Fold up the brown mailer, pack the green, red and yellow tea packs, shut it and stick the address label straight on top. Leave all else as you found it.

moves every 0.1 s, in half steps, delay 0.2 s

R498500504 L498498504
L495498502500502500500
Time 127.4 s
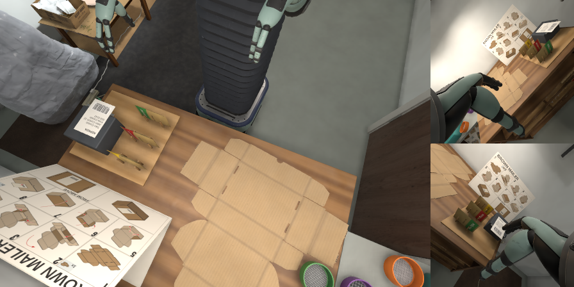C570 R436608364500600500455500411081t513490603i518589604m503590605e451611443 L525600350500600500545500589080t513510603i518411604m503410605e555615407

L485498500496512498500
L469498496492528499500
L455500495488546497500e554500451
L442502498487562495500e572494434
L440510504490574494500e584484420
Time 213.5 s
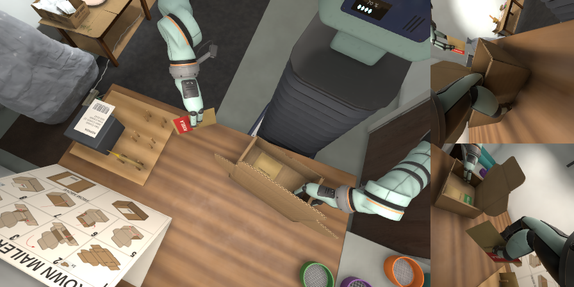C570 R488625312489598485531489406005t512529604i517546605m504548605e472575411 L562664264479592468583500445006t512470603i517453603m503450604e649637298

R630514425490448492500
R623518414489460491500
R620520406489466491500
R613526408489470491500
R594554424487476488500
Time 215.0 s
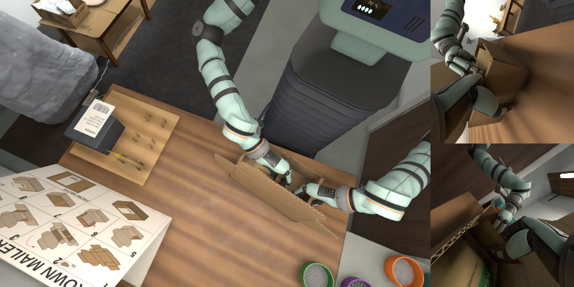C570 R543653278523590463574459447009t513527604i518548605m504549605e492617373 L562664264479592469583501445006t512470603i517452603m503450604e649637298

Ri500502500
hold
Rt500501500i500502500m500502500
Rt500501500i500502500m500501500
hold
hold
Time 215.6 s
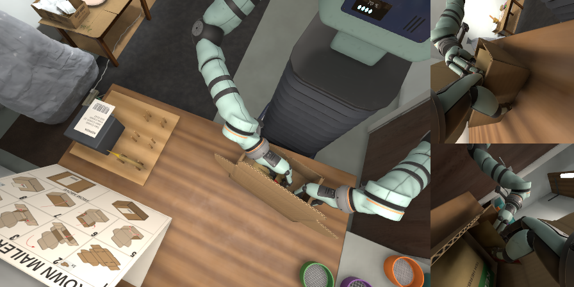C570 R543653278522590463574459447013t512526604i518551605m504552605e492617374 L562664264479593469583501445006t512470603i517452603m503450604e649637298

hold
hold
R502498501
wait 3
R490502503t500495500i500505500m500505500
R481504510t500497500i500503500m500503500
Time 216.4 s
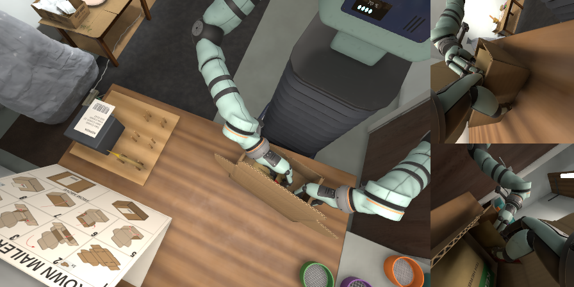C570 R543653279522590463574459447014t512526604i518552605m504553605e492617374 L562664264479593469583501445006t512470603i517453603m503450604e649637298

R475504514501498503500t500494500i500506500m500506500
R474498517504498506500
R474480517509500510500
R475454518511504515500t500499500i500501500m499500500
R480426522514518519500e455440505
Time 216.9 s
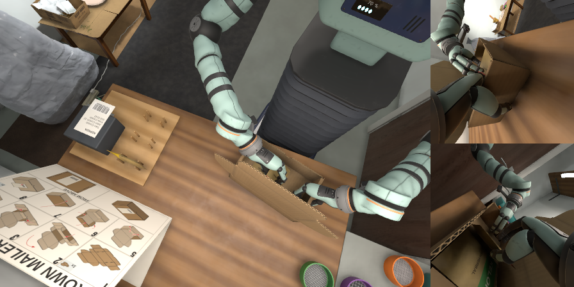C570 R538654282521591464576462447025t512521605i518558605m504558605e490615377 L562664264479593469583501445006t512470603i517453603m503450604e649637298

R478410528516534519500t500502500i500498500m500497500e457436511
R444426542514542512500t501504500i500499500m500499500
R403454558511544505500t501508498i500496499m500498499
R384478567508542501500t500501500i499500500m500499500
R380492566509540499500i500499500
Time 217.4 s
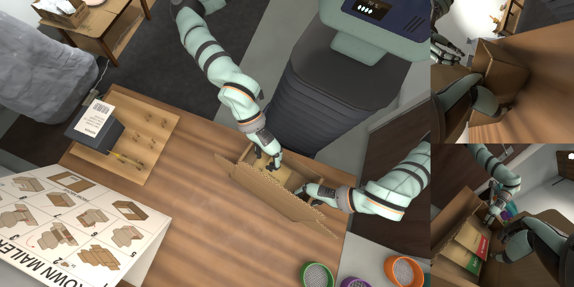C570 R528637290500596474566480428024t513521604i518558605m503557605e479600382 L562664264478593469583501445006t512470603i517452603m503450604e649637298

R375498559509542499500
R372498545508544501500
R370498512510544502500t500499500
R367498476510544502500
R369498451508542501500
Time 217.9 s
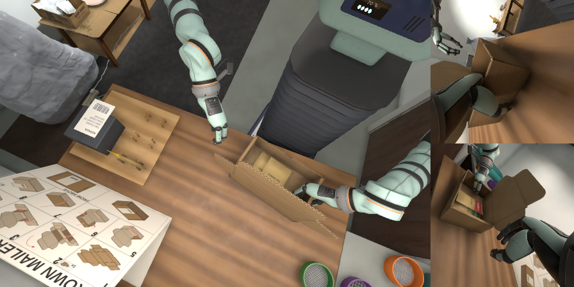C570 R498634306492598481536486408021t513523604i518556605m503556605e473586406 L561664264479592469583500445006t512470603i517453603m503450604e649637298

R371498439507542503500
R373498436507542503500
R374500438507542503500
R380508451507540503500
R392514469507538503500
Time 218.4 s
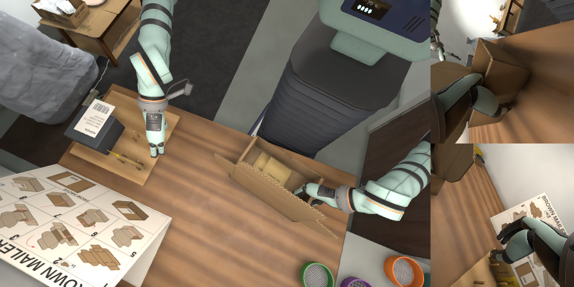C570 R458634296486599495494494400022t513522604i518556605m503556605e472586393 L561664264479592468583500445006t512470603i517453603m503450604e649637298

R415524496505532504500
R441530517505524504500
R469522518503514503500
hold
hold
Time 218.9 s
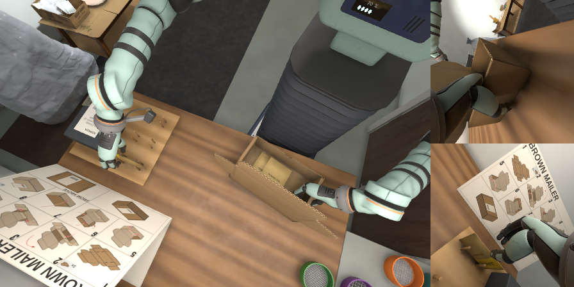C570 R432638291485599506463500407022t513522604i518556605m503556605e475588377 L561664264479593469583500445006t512470603i517453603m503450604e649637298

hold
hold
hold
R502522496500498500500t500502500m500499500
R500546496500496500500t500506499i500498500m500498500
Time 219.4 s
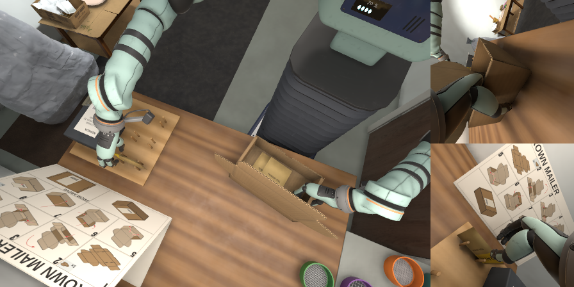C570 R431640292484598507461500408022t513522604i518556605m503556605e475588377 L561664264479592469583500445006t512470603i517453603m503450604e649637298

R499550497t500503500i500497500m500497500
R501542498t500502500i500499500m500499500
R500524500m500499500
Rt500501500i500499500
Rt501506498i500497499m500498499
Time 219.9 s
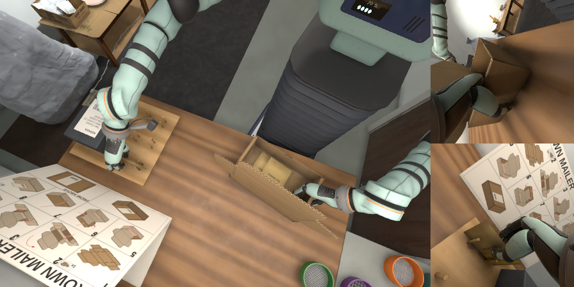C570 R430651292484599507463500407016t513525604i518554605m503554605e477593375 L561664264479592469583500445006t512470603i517453603m503450604e649637298

R503498499i500496499m500498499
Rt501508498i500496499m500497499
Rt501508498
Ri500497499
Rt500507498m500498500
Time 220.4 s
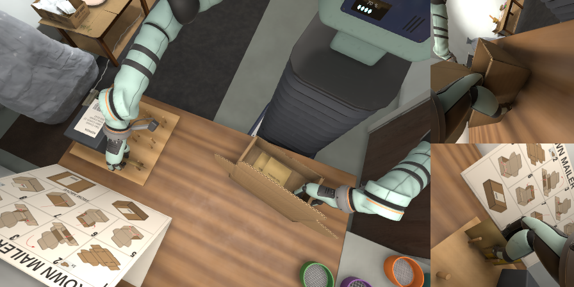C570 R430651292484599507463500407011t513528603i518551604m503552604e477593375 L561664264479592468583500445006t512470603i517453603m503450604e649637298

hold
Rt500507498
Rt501507498i500497500
hold
Rt501507498m500498500
Rt501508498m500498499
R501496498i499497499
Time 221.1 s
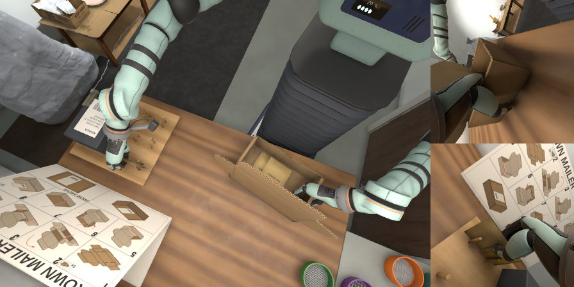C570 R431651292484599507463500407007t513530603i518549604m503549605e477593375 L561664264479592468583500445006t512470603i517453603m503450604e649637298

R501482498i499496499m500498499
R501464498
R501442498
R507424499500498500500m500497499
R531412508498488499500i500495498
R563412521496478498500
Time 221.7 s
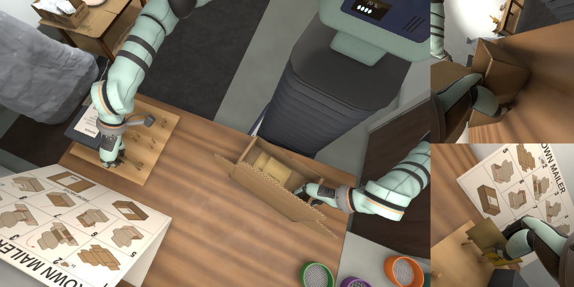C570 R430642292484598506463500407006t513531604i517549605m503549604e476590376 L561664264479593469583500445006t512470603i517453603m503450604e649637298

R600440534494464498500
R629474544493452495500
R640490548493446495500
R644492550493446495500
R645494548494446493500
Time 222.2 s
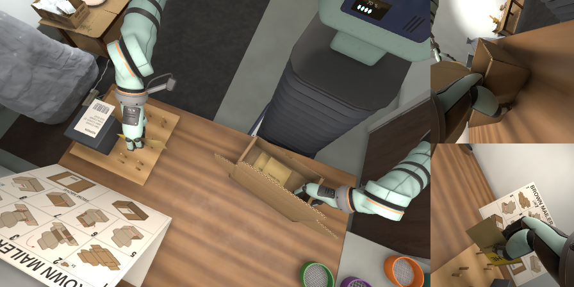C570 R454627300484599496493495400006t513531604i517549604m503549604e472583394 L561664264479592469583500445006t512470603i517453603m503450604e649637298

R644494543494446493500
R645496526491444494500
R644500502491444494500
R641508466492446493500
R634512436492452493500
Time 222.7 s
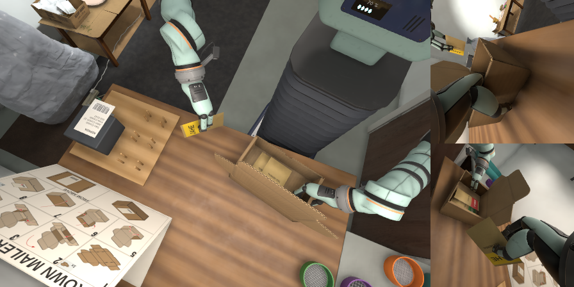C570 R493625310491598482542487410006t513531604i517549604m503549604e473581409 L562664264479592468583500445006t512470603i517453603m503450604e649637298

R626516417491460494500
R621516409491468494500
R618516405490472492500
R612522410489474491500
R593552425487480488500
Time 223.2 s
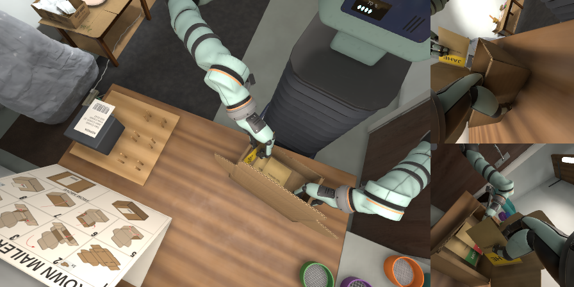C570 R528629290505596474571479433006t513531604i517549604m503549604e476596384 L561664264479593469583500445006t512470603i517453603m503450604e649637298

R569582446488488487500t500508498
R544588470488494487500 L501514498
R523578486489500489500
R506556496492502493500
R498532499494502493500t500507498i500496499m501498500
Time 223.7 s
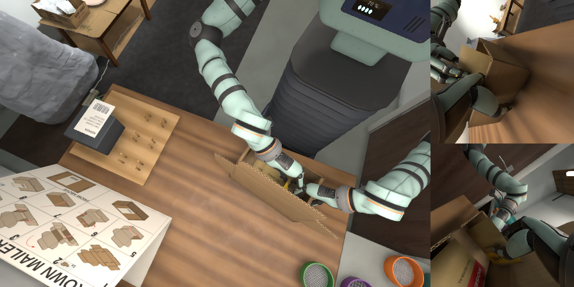C570 R547647275519592466576464446006t513531604i517549604m503549604e491613367 L562664264479593469583501445006t512470603i517453603m503450604e649637298

R500514500t500502499i500499500m500499500
R500504500498500499500t500499500i500501500m500501500
Rt500498500i500501500
Rt500498500i500502500m500502500
Rt500498500i500503500m500503500
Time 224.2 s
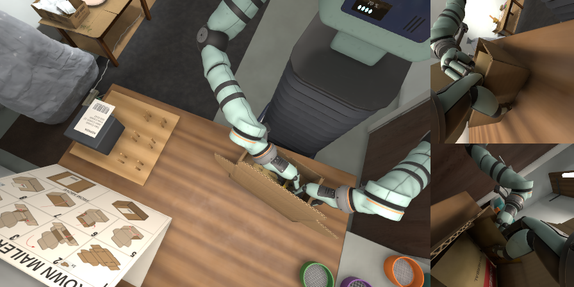C570 R548653275522590463575459447007t513530604i518550605m503550605e496618370 L562664264479592469583501445006t512470603i517453603m503450604e649637298

Rt500498500i500503500m500503500
Rt500497500
Rt500497500m500502500
Ri500501500
R500498500t500496500i500503500m500503500
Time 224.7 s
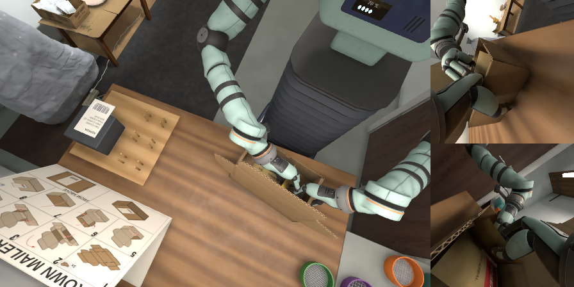C570 R547653275522590463575460447015t513526604i518553605m503553605e496619370 L561664264479592469583501445006t512470603i517453603m503450604e649637298

R491502505t500495500i500505500m500504500
R482504512t500497500i500503500
R478504517503500503500t500496500i500504500m500504500
R475500518506500507500
R474480517507500509500
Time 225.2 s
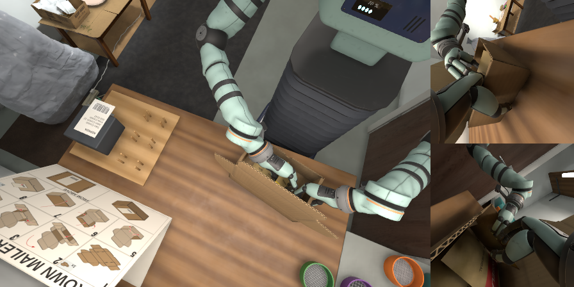C570 R545654276522590463575460447024t513521604i518557605m503557605e495619372 L561664264479592469583501445006t512470603i517453603m503450604e649637298

R475454518510502513500t500501500i500499500m500499500
R480426522515518517500t500504499i500499500m500499500e456448502
R481408527517536516500t500502500e458446507
R460418534518546488500t500502500i500501500
R438436542515548457500t500505500i500498500m500499500
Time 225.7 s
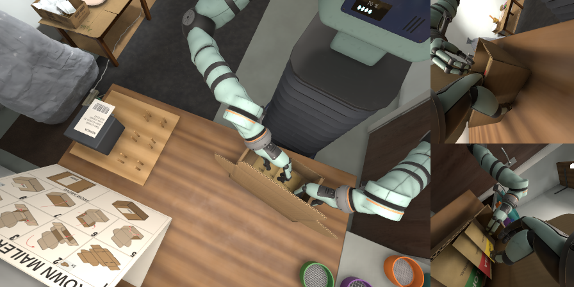C570 R538645282510595470575473440027t513520604i518559605m503559605e487610374 L561664264479593469583501445006t512470603i517453603m503450604e649637298

R427446548515550441500t500499500i500502500m500501500
R426448545516550440500t500502500i500498500m500499500
R431448532514550439500t500498501i500500501
R438444516514550439500t500502500m501500500
R447438492514550439500t501506499i500497500m500498500
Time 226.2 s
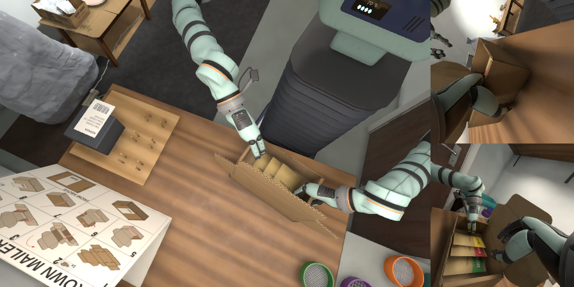C570 R521626295535590476524467409023t513523604i518559605m503559605e478601393 L561664264479592468583500445006t512471604i517453603m503450604e649637298

R456434469514552439500t500498500i500499500m500499501
R462432455513550441500
R467430448513548442500e497496471
R474438453512544449500t500498500e499500470
R479448461510536459500
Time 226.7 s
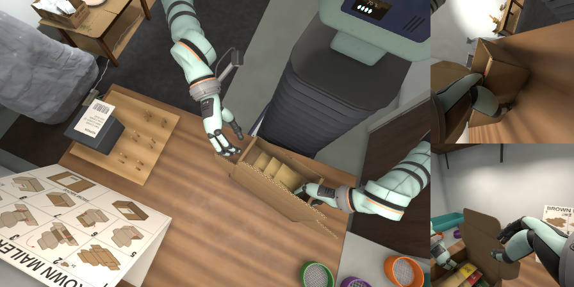C570 R509608289566565462464483408023t513522604i518557605m503557606e475595399 L561664264479592468583500445006t512471604i517453603m503450604e649637298

R488468476505522476500
hold
hold
hold
R504500502503500499500t500501500i500499500
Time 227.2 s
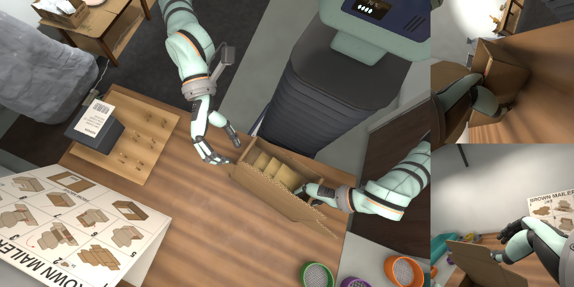C570 R506598282571550450442500418024t513521604i518558605m503557606e475594393 L561664264479592469583500445006t512471604i517453603m503450604e649637298

R509504499506500496500t500502500i500498500m500498499
R525516486t500504499i500497499
R541526473t500501500i500497500m500497500
R542526472t500503500i500497500m500499500
R533520477t501514496i500490497m500495498
R519510486t500502500i500499500m500498500
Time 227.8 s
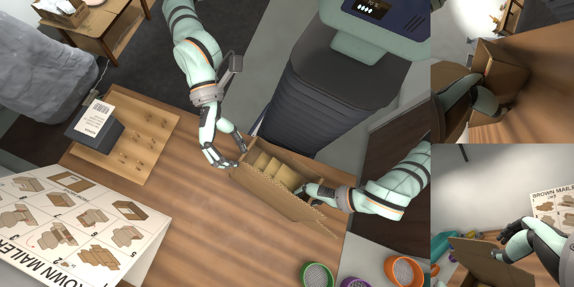C570 R511602279572550452443503418019t513524604i518555605m503555605e476597389 L561664264479592468583500445006t512471604i517453603m503450604e649637298

Rt501507498i500495498m500496499
Rt499494502i500504501m500501501
R502498501t500502500i500499500m500499500
Rt500496502i500502502m500500501
Rt500502501i500498501m500496500
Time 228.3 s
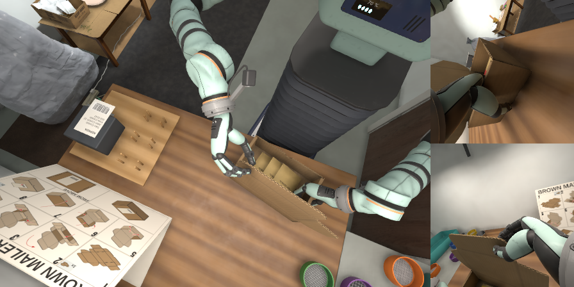C570 R515605276572550452443503418009t513529603i518550604m503552605e478601386 L561664264479592469583500445006t512471604i517453603m503450604e649637298

Rt500502501i500497501
Rt500504500i500495500m500495500
Rt500505500i500494500m500496500
Rt500505500i500494499m500495500
Rt500503500m500495500
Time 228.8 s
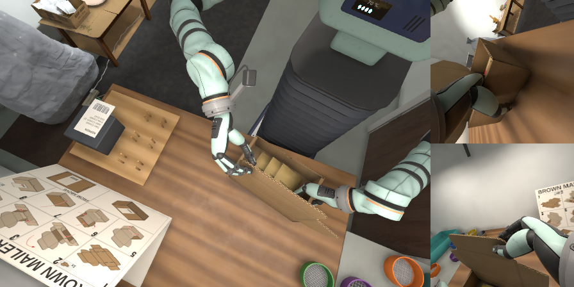C570 R515605276572550452443503418003t513531604i518547606m503547605e478601386 L561664264479592469583500445006t512470604i517453603m503450604e649637298

Rt501513495i499491496m500496498
Rt503526486i498483491m501493495
Rt505534479i498478488m501490493
Rt505532480i498479488
Rt505532480i497478487m501489494
Rt505532481i498477487
hold
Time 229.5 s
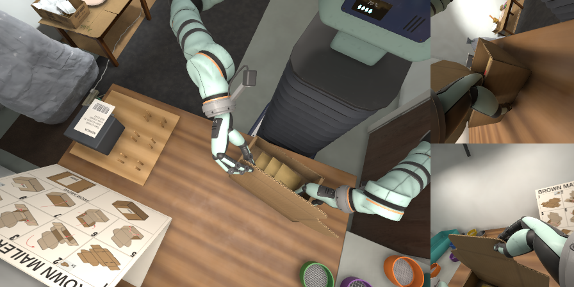C570 R515605276572550451442503418000t513535604i518544605m503545605e479601386 L561664264479592469583501445006t512470604i517453603m503450604e649637298

R502496501497500503500
R510498513480500513500
R520500525462500525500
R524502531454500533500
R526504532448500537500
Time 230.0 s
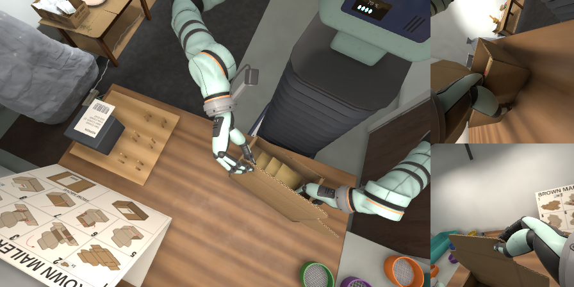C570 R516605277569550448442495418000t514534604i518544605m507544604e480604388 L561664264479593469583501445006t512470604i517453603m503450604e649637299

R530514538434500546500
R532526543418500558500
R529536535415500561500
R521546523421500556500t501530481i498474485
R509552506442500541500
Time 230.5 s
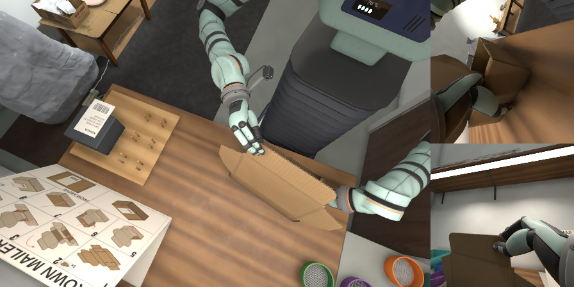C570 R522607287551536422458431441000t517536604i518546606m507543604e497624404 L561664264479592469583501445006t512470603i517453603m503450604e649637298

R496554488469500524500
R488550476487500510500
R485544472t500521488i498479490m496489495
R491542479t502509496i499494498m498495498
R497538486t505502499i500503501m500498499
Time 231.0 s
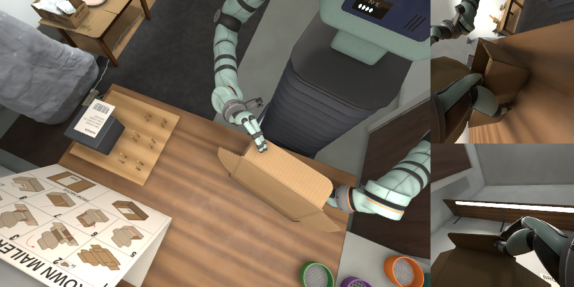C570 R524616289542511410486403482000t516537603i518546606m508548606e508632403 L561664264479592468583500445006t512470603i517453603m503450604e649637298

R499532491t506502499i500504500m502496498
R501524492i500501500m500493498
R500516494510500497500t504502499i500500499m499492498
R501508498516500493500t504497500i500504499m497493497
R504482510534500479500t502488500i499508498m495498497
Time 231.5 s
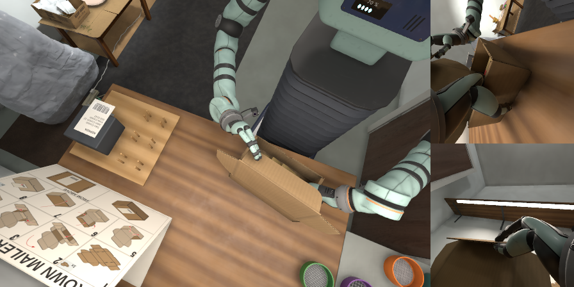C570 R522624287542510410486403482006t514535603i518551607m511558608e509633400 L561664264479592468583500445006t512471604i517453603m503450604e649637298

R502456522554500463500t501484501m493499497 L502514496501500498500
R479442530566500454500t498487501i499505500m494498496
R460444529569498452500t497495500i500501500m495497496
R471464518545500469500t498500500
Rt498501500m499499500
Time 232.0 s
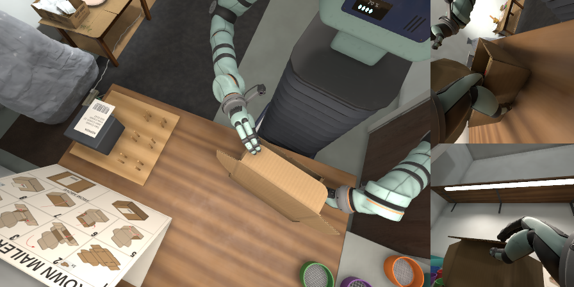C570 R521617292548531418464421450025t515521604i518559605m505560605e501627411 L561664264478593469583501445006t512470603i517452603m503450604e649637298

Rm501500502
R502498496500500500500
hold
R497498497503502497500 Lt501494499
R486494497524512484500 L502508496t500498500i500501500
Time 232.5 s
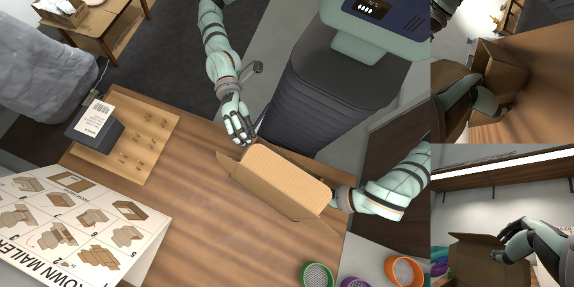C570 R517613294553539425454439436024t513521604i518558605m503558604e494619413 L561664264479593469583501445006t512470604i517453603m503450604e649637298

R473486498545522469500 L501504498t500501500i500499500m500499500
R467482497554528462500 L501498498i500498500m500498500
R465486496555524464500 L501494498t500502499i500497500m500497500
R457506500547496480500 Lt500502499i500497500m500497500
R447524504535464495500 Lt500506500i500493501m500494500e496502505
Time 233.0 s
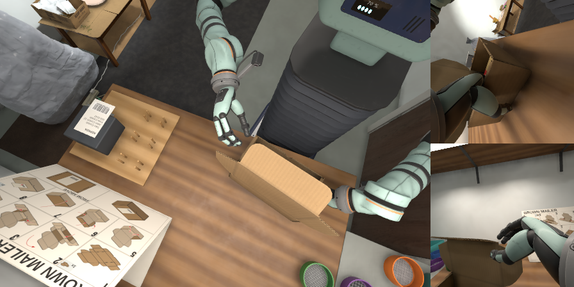C570 R512611294552549430435469430024t513521604i518558605m504557605e493619410 L561664263479593469583500445009t512472604i517452603m503449604e649637298

R429536504526454500500 L503496503t501508501i500491502m500493501
R416556494517456500500 Lt501507501m500494501
R424568486507458499500 L502498501t501505501i501496501
R461544489501474498500 Li501498500m500498500
hold
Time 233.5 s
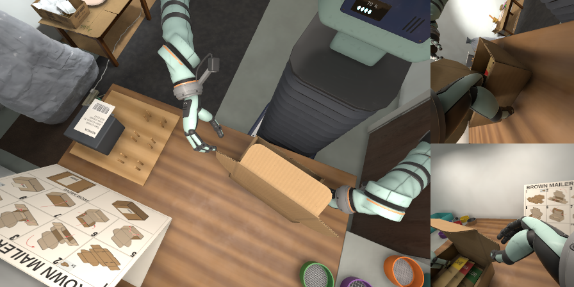C570 R496620294570562464454500411024t513521604i518558605m504557605e476595404 L561663263479593469583500445025t512479604i517442605m503441605e649637299

Li500498500
R503496503499500502500
hold
L501490503
L500464506
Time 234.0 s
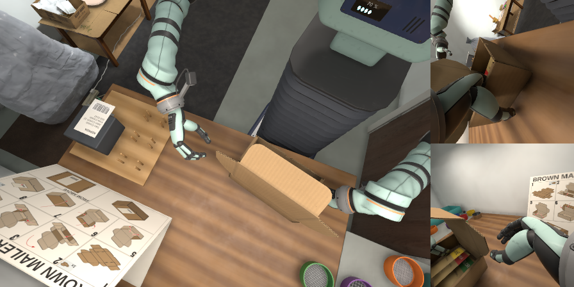C570 R491626293574562472465500406024t513521604i518558605m504557605e477599400 L561663263479593469583500445030t512482605i518440605m503439605e649637299

L500434511503500499500
L504414512509496495500e490480461
L506410513511484494500t500503500i500497500m500497500e486480460
L505434524510454496500t500509500i500491500m500491500e489498495
L504462534509426499500t500513500i500488500m500488500e485520537
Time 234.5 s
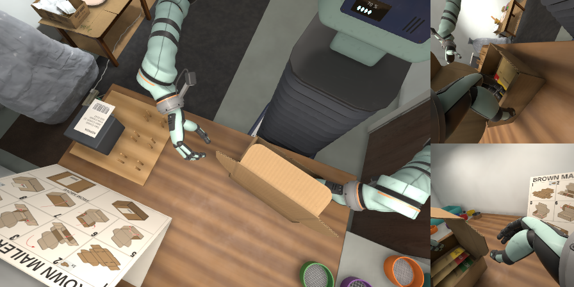C570 R491626293574562472465500406024t513521604i518558605m504557605e477599400 L561653265480593470584500445030t513482605i518439605m503439605e648634293

L500474537508416501500t500510500e473530562
L499480534508412501500i500495500m500495500e466522551
L495492524506412500500e473508519
L490508513506412502500e472498500
L486522503506412502500e465494495
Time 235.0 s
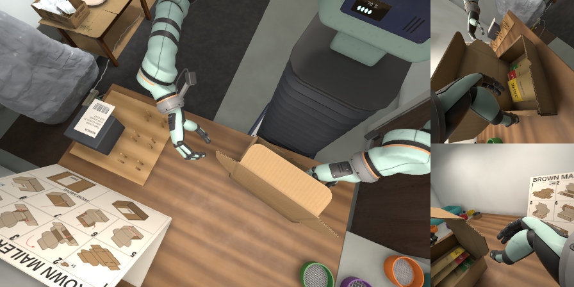C570 R491626293574562472465500406024t513521604i518558605m504557605e477599400 L562640273501597474600501508054t512494605i518427605m503427605e643638301

L487536495506420502500e465492490
L491558490504442502500e487492484
L497574486502466501500e508498490
L503576486502486501500e520502497
L508568490
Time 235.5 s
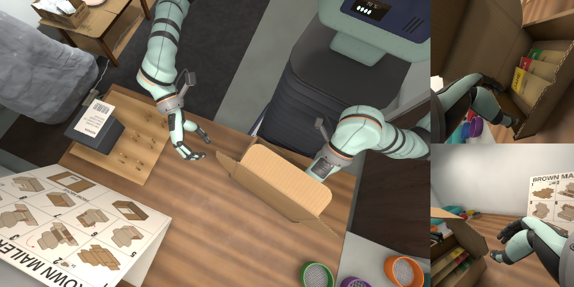C570 R491626293574562472465500406024t513521604i518558605m504557605e477599400 L559649274516598485568500573055t512495605i518427605m503427605e636637300

L507548494
L503528499499500502500
L502518501
L504520502
hold
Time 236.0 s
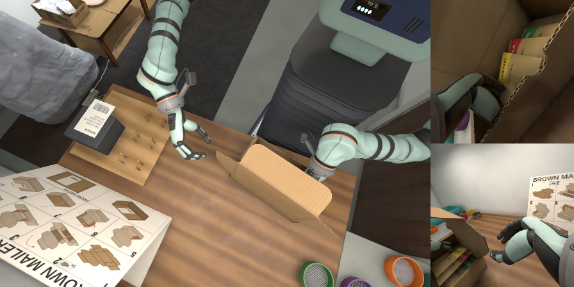C570 R491626293574562472465500406024t513521604i518558605m504557605e477599400 L559664271516598486563501577055t512495605i517427605m503427605e640637299

Lt502500500i502499501
hold
Lt503500500
R504502495 Lt504500500i503499500
R515514489
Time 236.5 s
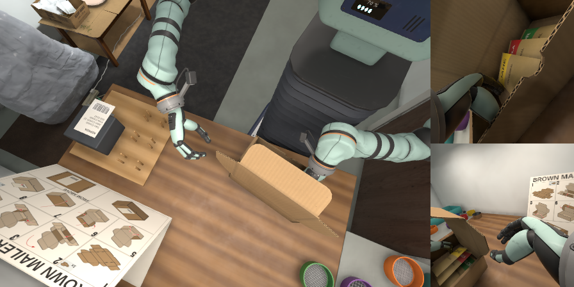C570 R491626293574562472465500406024t513521604i518558605m504557605e477599399 L559664272515598486563502578055t511495604i516427605m503427605e640637299

R527526481
R534528481500502500500 Lt504500501i504499501
R533522492500500504500t500501500i500499500m500499500 Lt505500501
R540512518499492519500t501504499i500498499 Li505498501
R545504538497482533500t500501500i500499500
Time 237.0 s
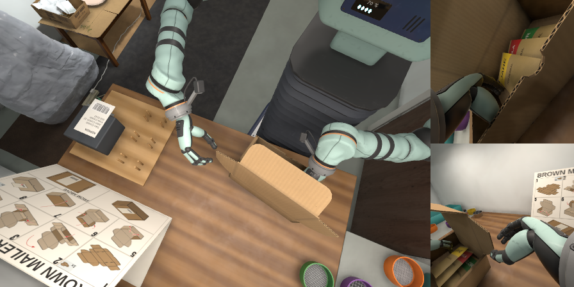C570 R496631290574562472465500406024t513521604i518558605m504557605e479602397 L559664272515598486563502577056t511495604i516427605m503427605e640637299

R544502535491474544500t500505499i500497500m500499500
R544506524484470550500t501511497i500493498m500497499
R546508514474462563500i500492498 Lt505500501
R547506506468458569500t500495502i500501501m500501501
R541502495469462561500t499491503 Li504497501
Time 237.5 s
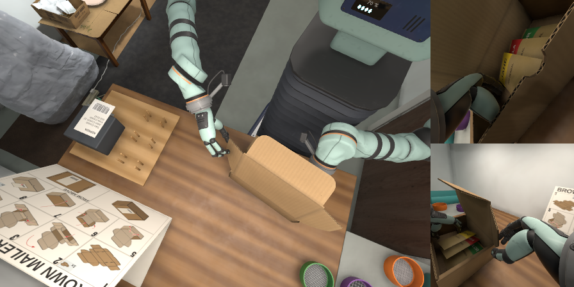C570 R505634297558579478480487403019t513525603i518557605m504556605e478600403 L559664271515598485563502578055t512495604i517427605m503427605e640637299

R532498485474468548500i500505502
R527496481476470542500i501504501 Lt505500500
R526496478475468546500 Lt502499500i501501500m500501500
R526496467467460564500 Lt501494500i500504500m500502500
R528494457461456579500i500499500 Lt501492500i500506500m500503500
